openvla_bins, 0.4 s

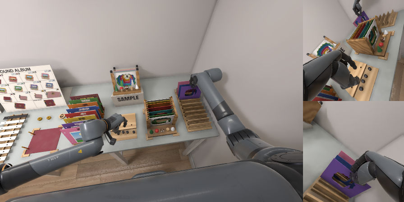R 287 -104 844, 1 57 82, -15 -81 56, 0, tips 17 41 122, 24 53 124, 6 53 124, -13 41 64. L -170 150 674, 1 57 82, -45 73 -51, 12, tips 17 -26 123, 25 -67 124, 6 -43 74, -13 -40 66. Base. Head -8 55. Camera 776, 0 -57 -82

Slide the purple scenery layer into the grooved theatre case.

123 104 83 141 125 130 1 128 127 129 128 128 128 128 128 128 128 128 125 128 128 128 128 128 128 33 128 128 128 128 128 128 128 128 128 128 128 128 128 128 128 128 128
